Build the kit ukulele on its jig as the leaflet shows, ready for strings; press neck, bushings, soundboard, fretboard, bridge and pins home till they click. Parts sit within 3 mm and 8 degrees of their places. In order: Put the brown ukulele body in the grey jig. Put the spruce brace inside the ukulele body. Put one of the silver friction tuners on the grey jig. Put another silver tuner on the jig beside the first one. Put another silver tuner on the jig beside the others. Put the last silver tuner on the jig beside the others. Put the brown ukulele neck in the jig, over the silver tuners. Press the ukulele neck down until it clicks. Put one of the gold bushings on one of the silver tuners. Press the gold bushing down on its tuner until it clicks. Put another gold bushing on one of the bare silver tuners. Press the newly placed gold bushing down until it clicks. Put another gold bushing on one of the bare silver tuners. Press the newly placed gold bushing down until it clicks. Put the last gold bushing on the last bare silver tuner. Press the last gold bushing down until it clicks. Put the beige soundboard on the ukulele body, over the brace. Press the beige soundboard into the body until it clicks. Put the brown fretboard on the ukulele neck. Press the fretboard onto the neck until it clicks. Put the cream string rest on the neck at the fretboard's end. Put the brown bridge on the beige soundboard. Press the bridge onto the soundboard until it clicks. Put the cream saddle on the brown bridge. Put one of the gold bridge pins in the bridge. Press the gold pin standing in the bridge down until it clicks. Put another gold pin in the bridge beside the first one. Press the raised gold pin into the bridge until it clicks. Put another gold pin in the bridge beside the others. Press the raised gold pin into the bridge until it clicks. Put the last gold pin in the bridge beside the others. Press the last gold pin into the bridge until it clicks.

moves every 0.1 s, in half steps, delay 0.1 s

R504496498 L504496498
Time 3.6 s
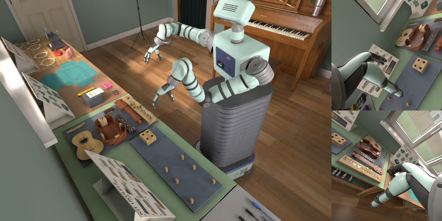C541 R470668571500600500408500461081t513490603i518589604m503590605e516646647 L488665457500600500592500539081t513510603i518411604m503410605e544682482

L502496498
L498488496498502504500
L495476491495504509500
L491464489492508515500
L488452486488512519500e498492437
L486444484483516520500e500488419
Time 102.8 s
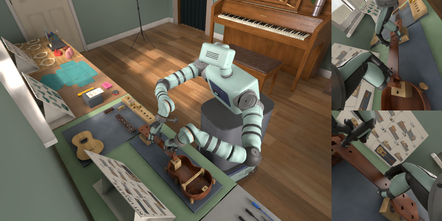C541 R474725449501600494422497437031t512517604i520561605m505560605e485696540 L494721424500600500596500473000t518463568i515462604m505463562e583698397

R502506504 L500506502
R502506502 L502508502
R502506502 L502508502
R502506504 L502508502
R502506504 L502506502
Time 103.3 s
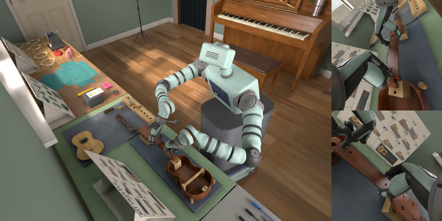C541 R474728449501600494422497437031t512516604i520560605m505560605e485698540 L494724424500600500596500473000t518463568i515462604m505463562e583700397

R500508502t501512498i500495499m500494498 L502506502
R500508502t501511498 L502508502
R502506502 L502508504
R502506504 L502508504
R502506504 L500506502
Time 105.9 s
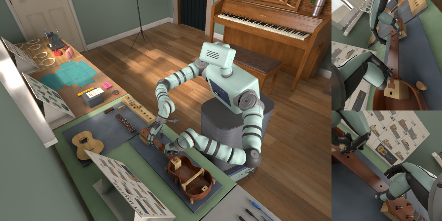C541 R474727449501600493422497437054t512506604i520573606m506572605e485698540 L493729424499600500596501473000t518463568i515463603m505463562e584703398

R498496496
hold
Li497487504
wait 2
R497480510500496500500t500505500i500497500m500496500 L502502500
R491462523500490500500t500510500i500491500m500491500 L506476501i497485504
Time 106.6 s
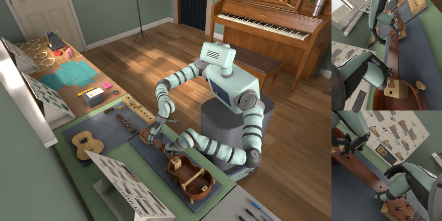C541 R474726449501600493422497437054t512506604i520573606m506572605e485697539 L494729424499600500596501473000t518463568i515463604m505463562e584703398

R485466544500478500500t500513500i500489500m500488500 L517442494500496500500
R482476566500470502500t500511500i500489500m500488500 L535414490500492500500i500501500
R481486576500466502500t500501500i500499500m499499500 L552406488498490500500i501509498
R477494576502464500500t501506499i500496499m499497499 L561410481498488500500i502510498
R475500574502464500500t500502500i500495500m500497500 L572426472500484500500
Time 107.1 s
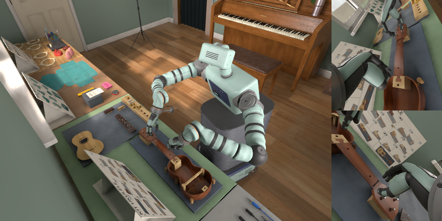C541 R469720461501600493438496422029t512519605i520561606m506559605e479697555 L500713422500600500598500478000t518463568i513453606m505463562e589692395

R473502571502464500500t500504500 L585442466502480498500
R473502573502464500500t500503500i500498500m500499500 L595460461502478498500
R477500574502466500500t501511498i499495499m500495499 L600474460500478498500
R477500570502468500500t500501500i500499500m500499500 L595486465500480498500
R478500566502468500500t500498500 L586494472500482498500e600354589
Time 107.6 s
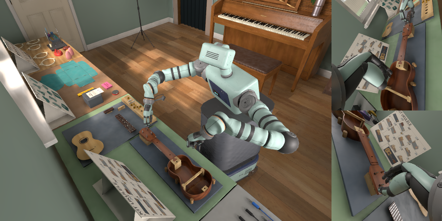C541 R462720481501600495468496405019t513525604i520556605m505556605e477700575 L524699412499600500600501497000t518463568i515459605m505463562e618671397

R475500570502468500500 L574496475500484498500e567398581
R473502571502466500500i500501500 L557496477500488498500e544448554
R473502569502464500500 L534498484500492498500e521478527
R475500572502464500500 L515500494e505496505
R475500572502466500500
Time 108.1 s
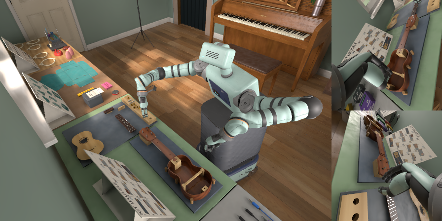C541 R455720500502600497500497400020t513523604i520556605m506556605e478702588 L541698406500600500600500510000t518463568i515459605m505463562e637646416

R475498572502466500500
R477500574502464500500
R477500574502464502500 L504496500
R475502572502466502500
R475508572504466500500
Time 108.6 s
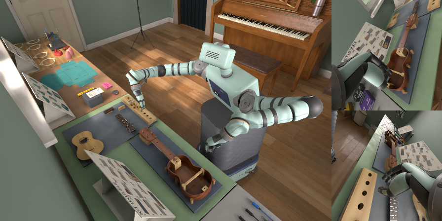C541 R448720520501600497533497406021t513523604i520556605m506556605e480700596 L541699406500600500599500510000t518463568i515459605m505463562e637646416

R477524570504466500500
R478540566502466500500
R481544554502472500500
R489536539504482502500
R495522524504490502500
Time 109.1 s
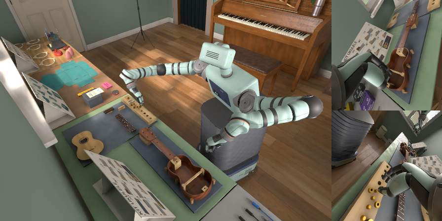C541 R441728537501600498560498420021t513523604i520556605m506556605e481701598 L541698406500600500599500510000t518463568i515459605m505463562e637646416

R499508510502496500500
hold
hold
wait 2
R504498500
hold
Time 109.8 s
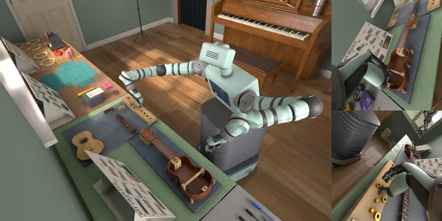C541 R440731540500600500564500423021t513523604i520556605m506556605e481701598 L541698406500600500599500510000t518463568i515459605m505463562e637646416

R504498502
hold
hold
R502500498500494500500
R502506496500488500500
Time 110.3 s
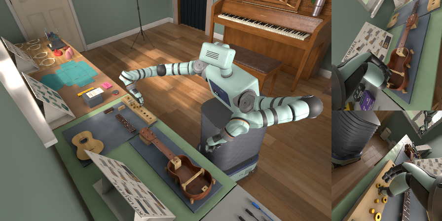C541 R441731540500600500564500423021t513523604i520556605m506556605e481701598 L541698406500600500599500510000t518463568i515459605m505463562e637646416

R502514496500488500500
R502518498500492500500
R502520500500496500500 L502498502
R502518502
R502510502
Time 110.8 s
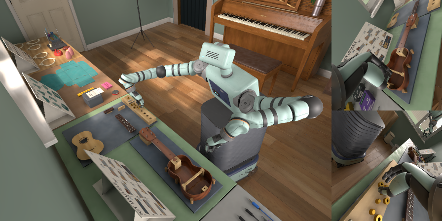C541 R441736540501600500570499429021t513523604i520556605m506556605e480703595 L541699406500600500599500510000t518463568i515459605m505463562e637646416

hold
hold
Rt500500501
Rt500502500i500498500m500498500
R500500500t500504500i500495500m500495500
Rt500505500
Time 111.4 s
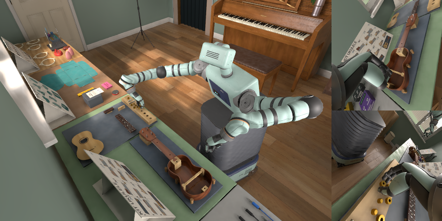C541 R440737540500600500570500429019t513523604i520555605m506555605e481704595 L541699406500600500599500510000t518463568i515459605m505463562e637646416

Ri500495500m500495500
Rt499505500i500495500m500495500
Rt499506500
Rt499506500
Rt500505498i500498499
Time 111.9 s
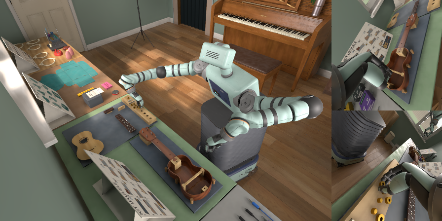C541 R440737540500600500570500429011t513525605i520549606m506548605e481704595 L541699406500600500599500510000t518463568i515459605m505463562e637646416

Rt500509496i499496498m500497498
Rt501511496
Rm499497498
Ri499495499m499496499
hold
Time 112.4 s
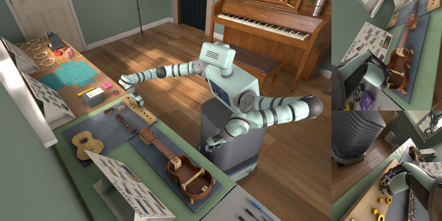C541 R440737540500600500570500429008t513527604i520548605m505548605e481704595 L541699406500600500599500510000t518463568i515459605m505463562e637646416

hold
hold
R502482496500502500500
R503462490500506500500
R507440475500516502500
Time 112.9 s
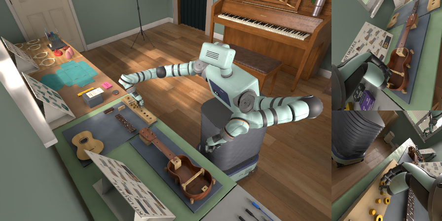C541 R440735539501600500569500428008t513527604i520548606m505547605e480703595 L541699406501600500599499510000t518463568i515459605m505463562e637646416

R513430457500526500500
R516442448500534500500t501506499m500500499
R515460441498538500500t501507498m500499499
R513478439498538500500t501508498i499494498
R515488439498538500500t501510497m500498499
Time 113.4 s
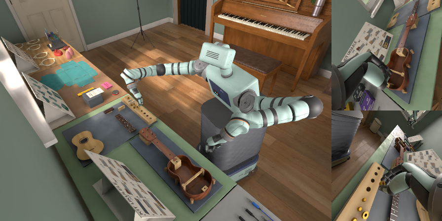C541 R444721525500600500546500411008t513528604i520549606m505547605e479698594 L541699406500600500599500510000t518463568i515459605m505463562e637646416

R515492439498538500500
R515496439498538500500i498493497m500497499
R517498440498538500500
R517498440500538500500
R515498441500538502500
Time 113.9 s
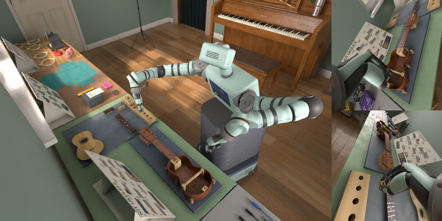C541 R448720508501600500511500401007t512528604i520548605m505546605e479699590 L541699406500600500599500510000t518463568i515459605m505463562e637646416

R515498439498538502500e496508465
R515498439498538500500
R515498439500538500500
R515498441500538502500
R515498441498538502500
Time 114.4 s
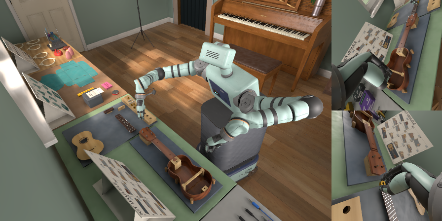C541 R451720491501600501475501403007t512528604i520549605m505546605e477699581 L541699406501600500599499510000t518463568i515459605m505463562e637646416

R515498439498538502500
R515498439500538500500
R515498439500538500500
R515498439500538502500
R515498443500536502500
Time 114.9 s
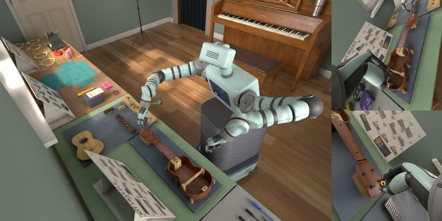C541 R455720474501600500442500418007t512528604i520549605m505546605e477695566 L541699405500600500599500510000t518463568i515459605m505463562e637646416

R514498447500534502500t503509497i499492497m500498499
R511498457500528502500
R508498471500520500500
R506498487500510500500
Rt502506499i498494498m501500500
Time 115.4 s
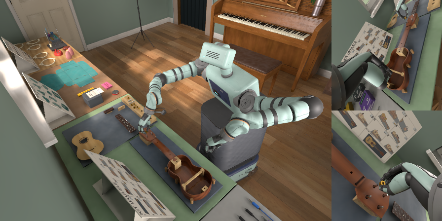C541 R458720462501600500424501436007t513528604i521548605m505546604e480692551 L541699405500600500599500510000t518463568i515459605m505463562e637646416

hold
hold
Rt501507498m500499500
hold
hold
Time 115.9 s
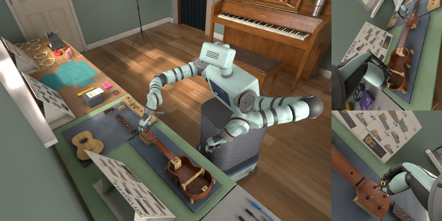C541 R458721462500600500423500436008t513527605i520549605m506547605e480692550 L541699405500600500599500510000t518463568i515459605m505463562e637646416

R500496504
hold
R502496504
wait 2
R502500502498502500500
R502504502496502500500
